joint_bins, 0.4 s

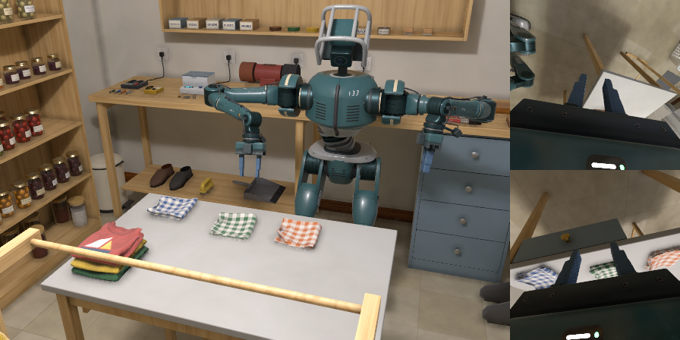R joints 96 75 -102 130 70 -70 58, 413 -279 890, 38 6 -92, -3 100 5, 52. L joints 97 82 -81 119 93 -88 -42, 409 350 988, 26 -8 -96, 95 19 24, 29. Torso joints 329. Base. Camera 1990 285 1661, -86 -30 -41, -32 95 -2

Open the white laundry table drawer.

94 163 110 128 47 185 135 131 128 128 128 128 128 128 128 67 128 128 128 128
